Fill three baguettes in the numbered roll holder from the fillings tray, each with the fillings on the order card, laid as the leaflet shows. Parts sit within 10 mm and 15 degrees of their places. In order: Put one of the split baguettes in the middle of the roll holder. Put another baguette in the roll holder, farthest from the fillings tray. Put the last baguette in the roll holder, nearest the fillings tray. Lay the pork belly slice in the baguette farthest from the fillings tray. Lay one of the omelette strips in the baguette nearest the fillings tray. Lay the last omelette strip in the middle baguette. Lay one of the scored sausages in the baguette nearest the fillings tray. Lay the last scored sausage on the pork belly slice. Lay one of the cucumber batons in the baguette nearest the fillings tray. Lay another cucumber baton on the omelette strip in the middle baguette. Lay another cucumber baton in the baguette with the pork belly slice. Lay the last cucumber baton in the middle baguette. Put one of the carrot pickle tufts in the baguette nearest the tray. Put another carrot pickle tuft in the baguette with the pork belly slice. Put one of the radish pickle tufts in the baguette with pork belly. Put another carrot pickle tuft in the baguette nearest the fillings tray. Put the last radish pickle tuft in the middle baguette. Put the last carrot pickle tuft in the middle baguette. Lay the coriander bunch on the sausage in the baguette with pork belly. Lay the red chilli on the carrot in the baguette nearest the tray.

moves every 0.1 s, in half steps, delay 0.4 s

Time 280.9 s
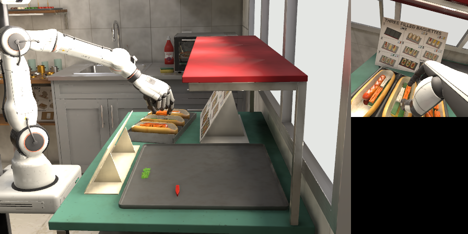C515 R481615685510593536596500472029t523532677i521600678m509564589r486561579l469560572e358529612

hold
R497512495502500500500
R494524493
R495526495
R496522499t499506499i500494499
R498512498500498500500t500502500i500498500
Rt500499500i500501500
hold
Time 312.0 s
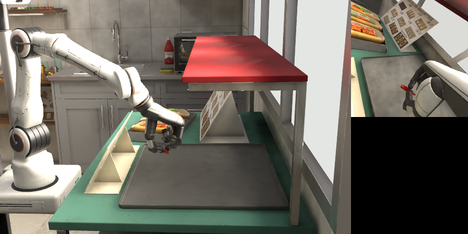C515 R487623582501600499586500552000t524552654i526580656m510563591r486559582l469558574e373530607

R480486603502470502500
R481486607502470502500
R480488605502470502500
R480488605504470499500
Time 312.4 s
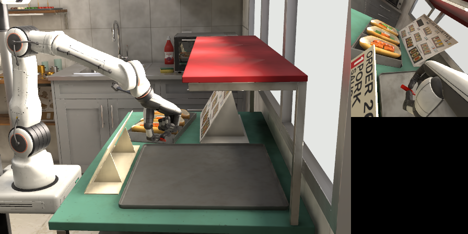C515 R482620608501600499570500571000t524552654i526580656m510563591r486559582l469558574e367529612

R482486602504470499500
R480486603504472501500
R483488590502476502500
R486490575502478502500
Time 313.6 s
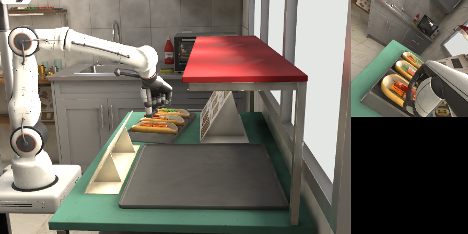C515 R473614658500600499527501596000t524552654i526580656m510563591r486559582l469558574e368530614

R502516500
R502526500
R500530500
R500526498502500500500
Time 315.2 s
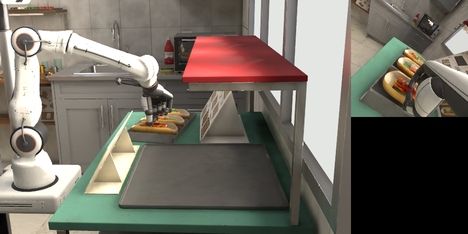C515 R473622658500600501527499596001t524550654i526582656m510563591r486560582l469558574e370530615

Rm500500503r500501505l501499506
Rm500500503r500500503
Rm500500503r500500503l501500503
Rm500500503r500499502
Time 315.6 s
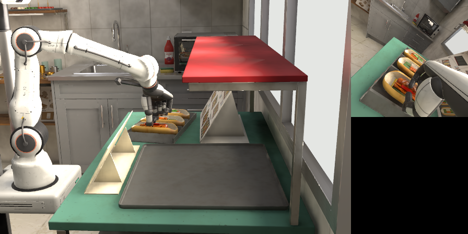C515 R473622658500600501527499596005t524547654i525585656m509562598r486558588l469555577e370530615

Rm500500503r500499502l500500502
hold
hold
hold
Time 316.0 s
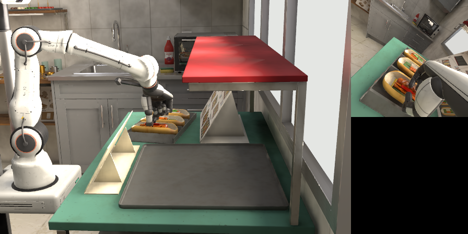C515 R473622658500600501527499596006t524547654i525586656m509562602r486558592l470555582e370530615

R497498497
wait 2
R500500498
hold
R500494498
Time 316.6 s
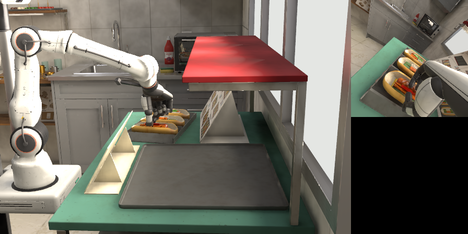C515 R473622658500600501527499596006t524547654i525586656m509561605r486557594l469555584e370530615

R498486500
R498478500500502500500
R498474500498504500500
R495474503498508500500t500494500i499506500
R492478508500512500500t499488502i498511500
R488482511500518498500t498484503i497515503
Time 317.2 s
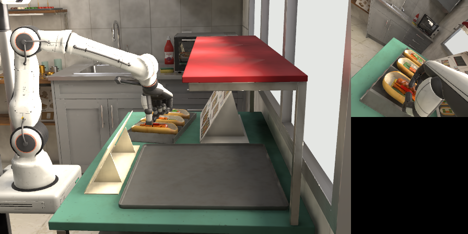C515 R473620658500600501528499596006t524547654i525586656m509561605r486557594l469555584e369530614

R487484515498526498500t496486509i498511508
R482482518496532499500t495491509
R480482521496534499500i499505507
R479480523498534498500t499499502
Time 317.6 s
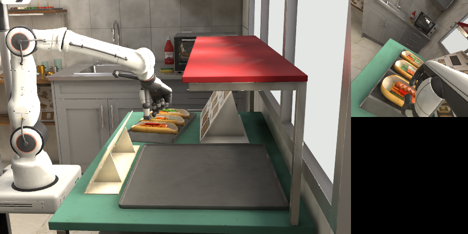C515 R472616659500600500535500594018t523539656i524595657m509561605r486557594l469555584e366529614

R479478523498534498500i499503502
R477478524498536498500
R479480523498536498500t502499501
R477480524498534498500
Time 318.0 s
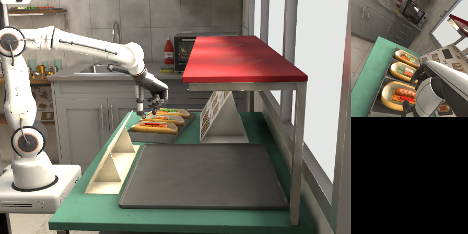C515 R468612664500600497557503582036t518527665i522606666m509561605r486557594l469555584e356529613

R477480524498534498500
R474478520498536500500
R471480519498534500500
R469480517498534500500
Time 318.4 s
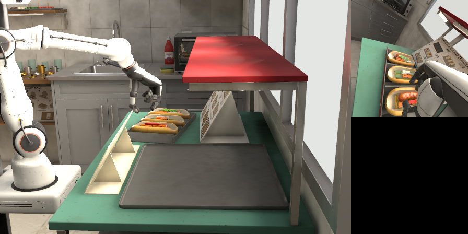C515 R463608670499600495579504561037t521526666i521607667m509561605r486557594l469555584e347531607

R466480514498536500500
R463478508500536500500
R460478505500534500500
R457480499500534500500
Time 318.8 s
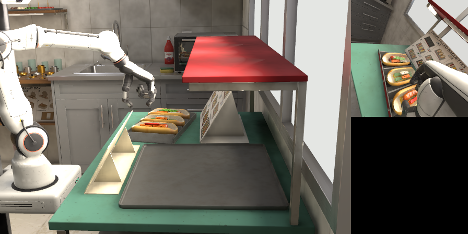C515 R457603674497600494592505538037t521526666i521607667m509561605r486557594l469555584e345532602

R454480496500536500500
R451478490502536500500
R448480487502534500500
R451482484502530500500
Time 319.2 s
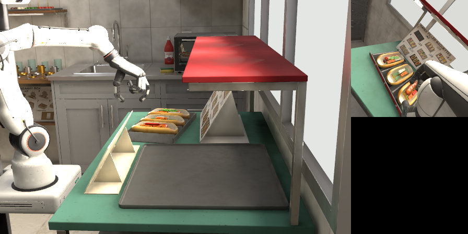C515 R448599675497600495599503511037t521526666i521607667m509562605r486557594l469555584e344533597

R458484485502528502500
R466488487500522502500
R475494489498514502500
R486498493498508502500
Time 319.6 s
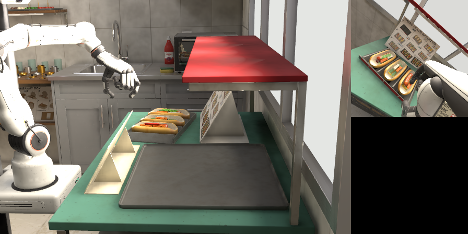C515 R438594673500600499599500485037t521526666i521607667m509562605r486557594l469555584e344534590

R493500497
hold
R500500498
R500500498500500502500
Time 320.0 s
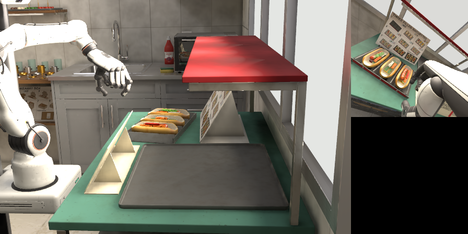C515 R432592671501600500596499473037t521526666i521607667m509562605r486557594l469555584e345535587

hold
hold
hold
hold
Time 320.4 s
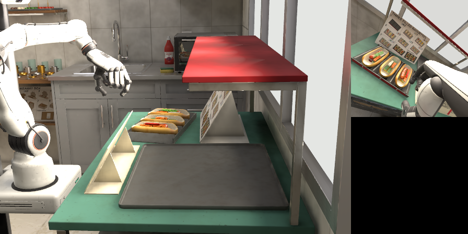C515 R432592671500600499596500473037t521526666i521607667m509562605r486557594l469555584e346535587

hold
hold
hold
hold
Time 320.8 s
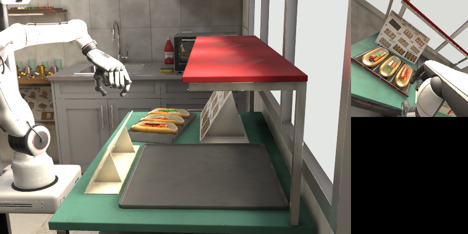C515 R432592671500600500596500473037t521526666i521607667m509562605r486557594l469555584e346535588

hold
hold
hold
hold
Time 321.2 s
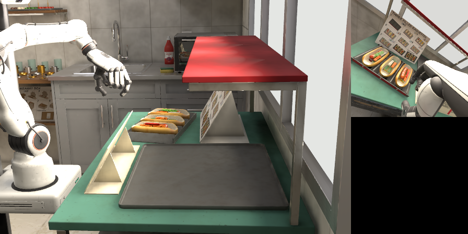C515 R432592671499600500596500473037t521526666i521607667m509562605r486557594l469555584e346535588

done
